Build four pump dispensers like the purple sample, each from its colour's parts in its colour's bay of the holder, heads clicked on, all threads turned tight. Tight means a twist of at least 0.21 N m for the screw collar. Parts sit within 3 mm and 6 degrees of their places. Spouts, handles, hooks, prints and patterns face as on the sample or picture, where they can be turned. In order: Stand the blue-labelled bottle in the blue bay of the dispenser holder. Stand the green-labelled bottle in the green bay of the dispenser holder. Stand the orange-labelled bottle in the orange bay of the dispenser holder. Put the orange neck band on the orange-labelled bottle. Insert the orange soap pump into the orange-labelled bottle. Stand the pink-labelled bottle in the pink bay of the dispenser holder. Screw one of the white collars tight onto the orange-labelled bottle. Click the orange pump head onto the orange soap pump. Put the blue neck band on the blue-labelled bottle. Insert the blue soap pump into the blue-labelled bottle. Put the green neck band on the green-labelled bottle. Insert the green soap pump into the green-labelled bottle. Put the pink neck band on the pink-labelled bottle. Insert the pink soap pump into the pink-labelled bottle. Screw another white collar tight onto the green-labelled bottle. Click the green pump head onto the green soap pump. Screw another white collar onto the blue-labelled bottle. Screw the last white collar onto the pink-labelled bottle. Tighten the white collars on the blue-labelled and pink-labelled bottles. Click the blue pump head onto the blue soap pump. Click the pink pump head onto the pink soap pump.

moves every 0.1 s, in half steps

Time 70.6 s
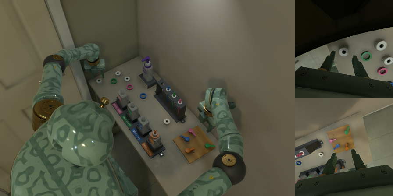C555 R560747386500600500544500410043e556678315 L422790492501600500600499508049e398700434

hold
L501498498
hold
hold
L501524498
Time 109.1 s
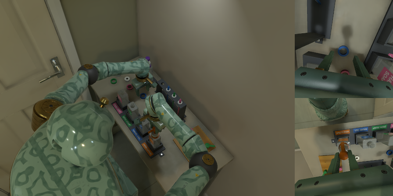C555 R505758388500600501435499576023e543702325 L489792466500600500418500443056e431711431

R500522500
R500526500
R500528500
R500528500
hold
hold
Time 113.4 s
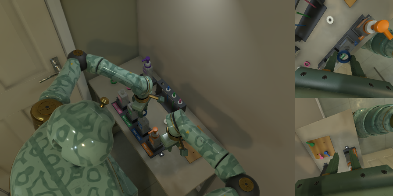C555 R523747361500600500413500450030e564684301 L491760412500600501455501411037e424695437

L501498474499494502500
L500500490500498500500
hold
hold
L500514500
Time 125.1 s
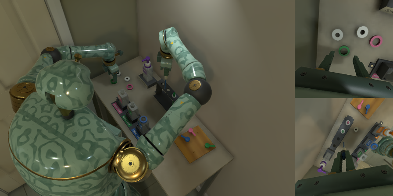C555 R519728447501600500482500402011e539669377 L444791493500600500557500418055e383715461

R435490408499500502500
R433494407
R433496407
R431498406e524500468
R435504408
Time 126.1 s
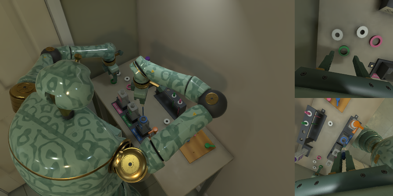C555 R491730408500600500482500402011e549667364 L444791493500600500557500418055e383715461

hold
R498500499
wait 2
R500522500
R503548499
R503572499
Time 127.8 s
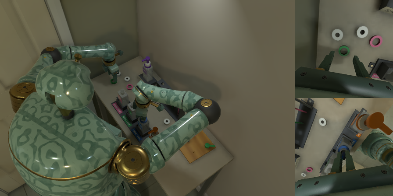C555 R492766408500600500482500402011e550688370 L444791493500600500557500418055e383714461

hold
hold
R500500500500500500517 L501524498
L501544498
L501546498
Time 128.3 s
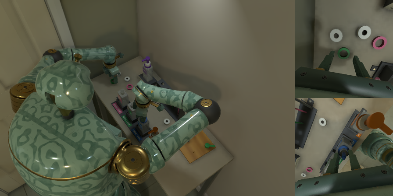C555 R492766408500600500482500402028e549689370 L444797493500600500557500418055e384717460

L500534500
L500518500
hold
L500500500
L500500500500500500477
hold
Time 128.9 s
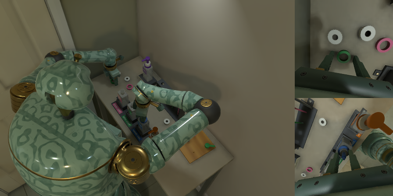C555 R492766408500600500482500402028e549688370 L444801493500600500557500418055e386720459

hold
hold
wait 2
R501478498 L501474496
R503458502 L502450490
R517446514 L511428474
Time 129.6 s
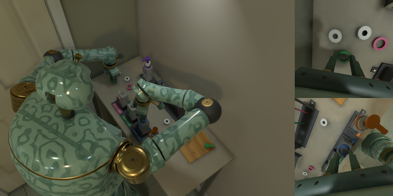C555 R492761409500600500482500402028e550686369 L444796492500600500557500418036e384717460

R534450528500500500503 L522420454e485454514
R555468548 L532418440500500500500
R570488561 L533422431
R575500567 L536424427499500502500
R575504567 L537426426
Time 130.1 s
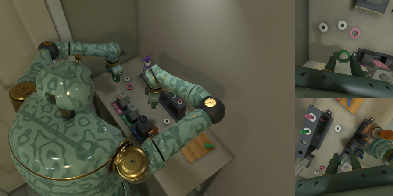C555 R507755421499600500482500402031e551682367 L452775477500600501557500418036e382706463

R577504568 L539428422
R576504565 L541436419
R572504562 L543456413
R567504558 L546474405
R551504545 L548488402
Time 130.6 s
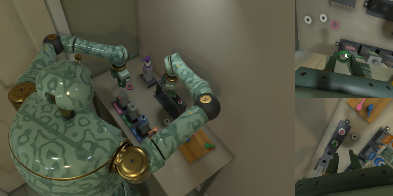C555 R524756437499600500482499402031e548684371 L462762458500600501557500418036e393697464

R533502530 L551494402
R517500514 L549494405
R505500503 L544494411
L533496428
L522496454
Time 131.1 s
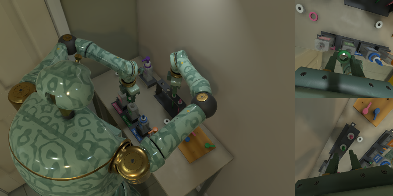C555 R531756443499600500482500402031e546685374 L476760432500600500557501418036e410694460

L510498478
hold
hold
hold
L500514500
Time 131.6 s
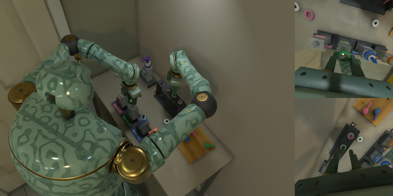C555 R531756443500600500482500402031e546685374 L477760429500600500557500418036e412694459

L500528500
L500532500
L500530500
L500530500
L498528499
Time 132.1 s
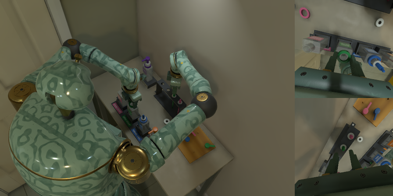C555 R531756443500600500482500402031e546685374 L477769430500600500557500418036e413699459

L498520499
L499514497
hold
L500502500
hold
hold
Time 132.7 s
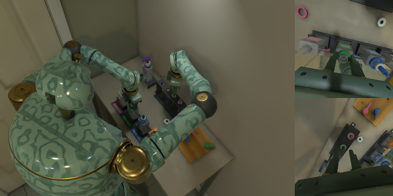C555 R531756443500600500482500402031e546685374 L477772429500600500557500418036e413702459

R500520500 L498498499500500500519
R502542501
R502550501
R499544502
R498534499
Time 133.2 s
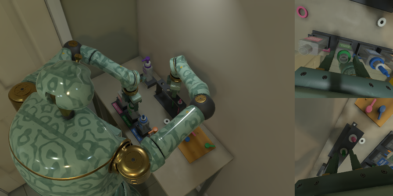C555 R531766443499600500482500402031e546690375 L477771430500600500557500418055e413702459

R498520499
R500508500
hold
hold
R498498499500500500477
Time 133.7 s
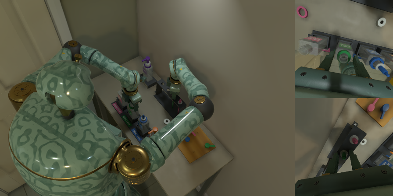C555 R531768443500600500482500402031e545692375 L477771429500600500557500418055e413702459

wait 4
R498500499500500500497
R498500499500500500497
R501498498500500500504
L500500500
hold
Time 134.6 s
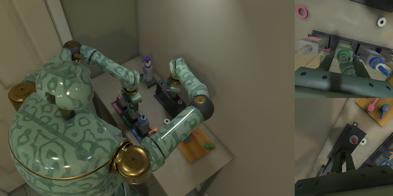C555 R531768443499600500482500402011e545692375 L477771429500600500557500418055e413702459

R498500499
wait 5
R497500501
hold
hold
hold
R500474500 L498478503500492500500
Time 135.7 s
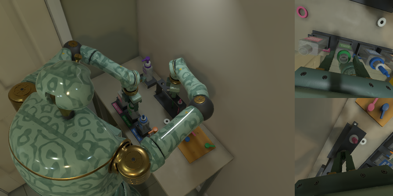C555 R531768443499600500482500402011e545692375 L477771430500600500557500418055e413702459

R498446499 L498458510500482500500
R498414499 L494452537500466500500e482466509
R499396497 L488458562500452500503e470472511
R498386499 L485474585500446500500
R496388499 L484492596500446500500
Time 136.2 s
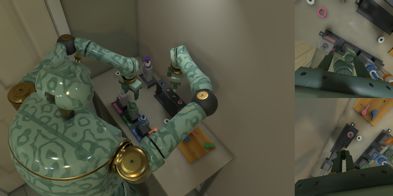C555 R531746443500600501482500402011e546679373 L475762442500600500581500441058e407694461

R482400495498500499500 L485510599500446500500
R462416488 L486520595502446501500
R430446481 L485540585502446501500
R403474474 L486560576501448498500
R390490470 L488576567501448498500
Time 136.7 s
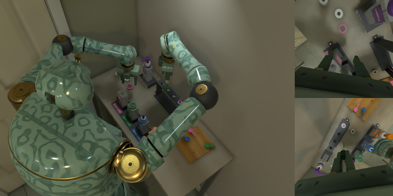C555 R517728440500600500482500402011e543667372 L471770466500600500599500487058e401698462

R390494470 L491580562501448498500
R390494470 L493580556500450500500
R390494470 L493572549502456501500
R391500471 L493556539503466499500
R400508472 L496538527501476498500
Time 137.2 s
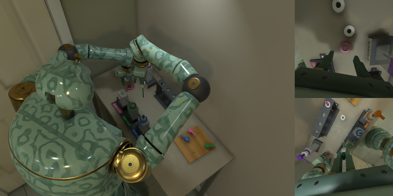C555 R488727432501600500482500402011e536665378 L469789480499600499596501529058e405709460

R426516480 L499518512
R453518487
R479512492 L501498498503500499500
hold
hold
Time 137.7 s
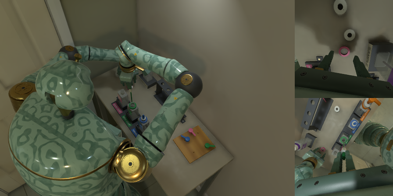C555 R477730429500600500482500402011e532667382 L469791482500600500594500534058e405710459

hold
hold
R500522500
R502546501
R503570499
R503584499
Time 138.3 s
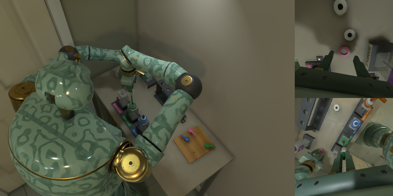C555 R477737429500600500482500402011e532672383 L468791482500600500594500534058e405710459

R500594500
R498592499
R498578499
R500560500e501544506
R500542500
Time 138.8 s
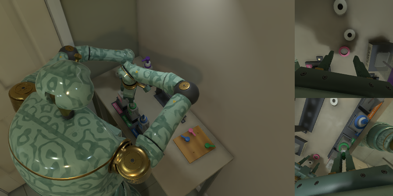C555 R477760429500600500482500402011e532685386 L469791482500600500594500534058e405710459

R499530497
R499518497
R498508499
R500502500
hold
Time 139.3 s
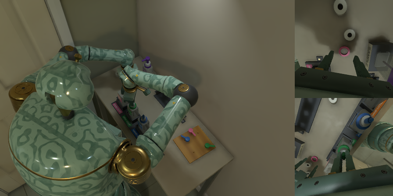C555 R477766429500600500482500402011e532689387 L469791482500600500594500534058e405710459

hold
hold
R498498499500500500517 L501522498
L503544499
L501546498
L500534500
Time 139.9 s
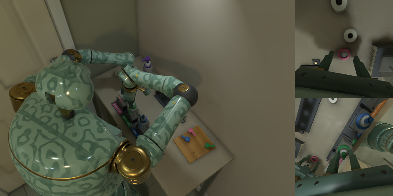C555 R477766429500600500482500402028e532689387 L469797482500600500594500534058e407715458

L500518500
hold
R501500498
L498498499500500500475
hold
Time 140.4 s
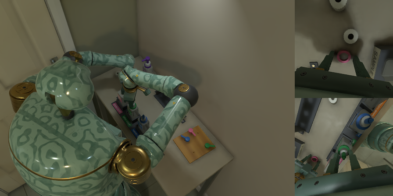C555 R477766429500600500482500402028e532689387 L469801482500600500594500534056e408716457

hold
hold
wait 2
R500474500
R507450500 L501496498
R533444501 L499476497
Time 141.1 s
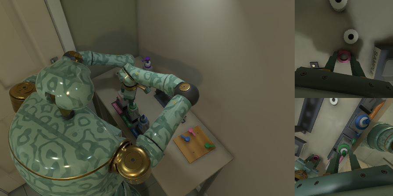C555 R478761429500600500482500402028e533685386 L469801482500600500594500534038e408716457

R564454503500500500503 L498450492
R590474504 L495424479
R606492505 L492408463
R613502505 L488402450
R613502505 L487404445e474432516
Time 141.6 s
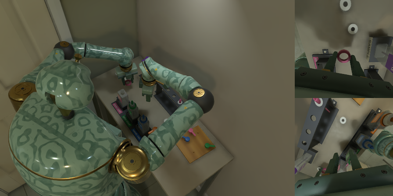C555 R498755430500600500482500402031e544681375 L468784477500600501594499534038e400704462

R613502505 L486408439
R613504505 L485412434
R606504505 L483432423
R600502506 L480452416
R580500504 L484474428
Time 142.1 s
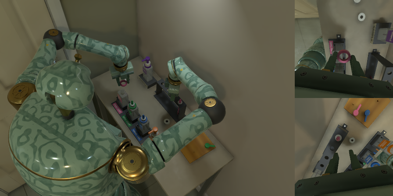C555 R530756432499600500482500402031e552682366 L464761457500600501594499534038e394689464

R554500503 L489486449
R526502501 L494496474
L497500491
hold
hold
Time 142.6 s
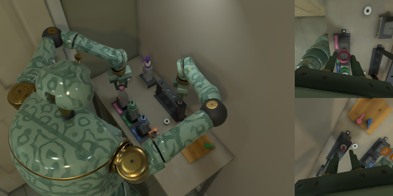C555 R538756433500600500482500402031e553682364 L462760450500600500594500534038e394687464

L501514498
L503528499
L503534499
L501532498
L499530497
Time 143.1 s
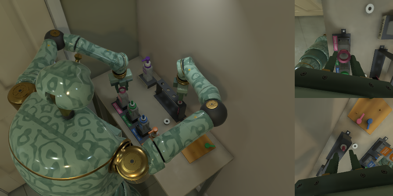C555 R538756433500600500482500402031e553682364 L463766450500600500594500534038e395691464

L500526500
L500520500
L500512500
L498506499
L498502499
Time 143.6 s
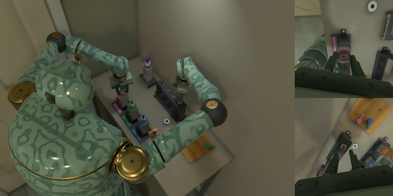C555 R538756433500600500482500402031e553682364 L463771450500600500594500534038e396694464

hold
hold
R500520500 L500500500500500500517
R500540500
R500550500
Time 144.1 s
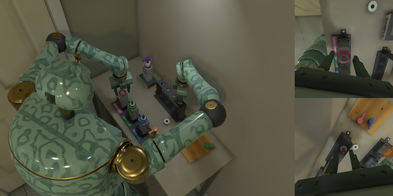C555 R538762433500600500482500402031e553685365 L463771450500600500594500534055e396694464

R500546500
R500532500
R501518498
hold
R498502499
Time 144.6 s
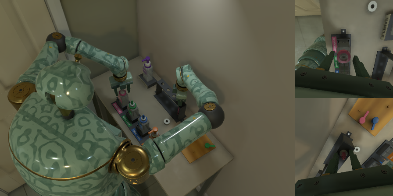C555 R538768433500600500482500402031e552689366 L463771450500600500594500534055e396694464

hold
R498498499500500500477
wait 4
R500500500500500500497
R500500500500500500504
hold
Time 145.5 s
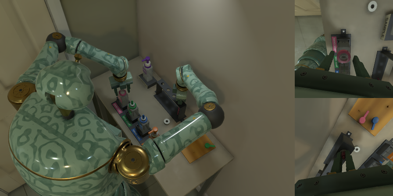C555 R538768433500600500482500402011e552689366 L463771450500600500594500534055e396694464

hold
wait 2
R498474499 L499480502
R498444499 L496460509
R498414499 L491460530
R498396499 L487476554500500500495
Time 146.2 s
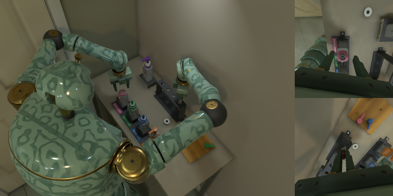C555 R538755433500600500482500402011e553683364 L462765455500600500594500534055e394691464

R498388499500500500500 L481506572
R498386499 L479530583
R489394502 L478544587
R472404505 L480546588
R440436512 L480546586
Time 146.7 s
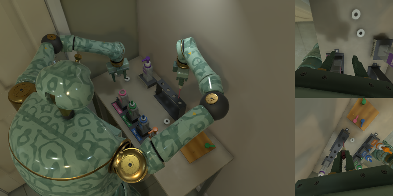C555 R534727434500600501482500402011e550668362 L457774477500600499594501534050e389697464

R409466519 L478548587
R391488524 L478548587
R388494525 L481546587
R388496522 L483544581
R388494522 L483540573
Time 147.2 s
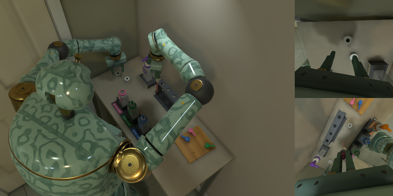C555 R505724440500600500482500402011e539664374 L451786500499600499594501534050e393707463

R388494525 L487532557
R388496525 L493520539
R386496523 L497510518
R389496523
R395506522
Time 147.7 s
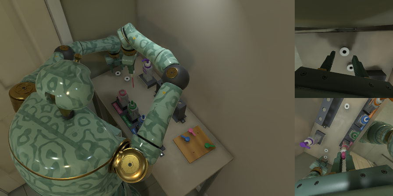C555 R475724447500600500482500402011e521664387 L449790507500600500594500534050e399711461

R406520520 L500498500
R435530513
R463532508
R486520503
hold
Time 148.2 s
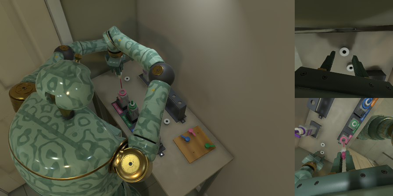C555 R463730449500600500482500402011e509668394 L449790507500600500594500534050e399711461

R501500498
hold
hold
hold
R501498498
hold
R501498498
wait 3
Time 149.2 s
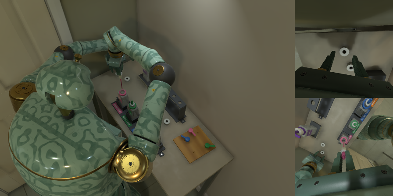C555 R463730449500600500482500402011e510668394 L449790507500600500594500534050e399711461

R500522500
R499548502
R499570502
R500584500
R500592500
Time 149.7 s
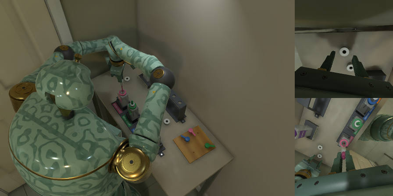C555 R463746450500600500482500402011e510677396 L449790507500600500594500534050e399711461

R498592499
R498580499
R498562499
R501542498
R501528498
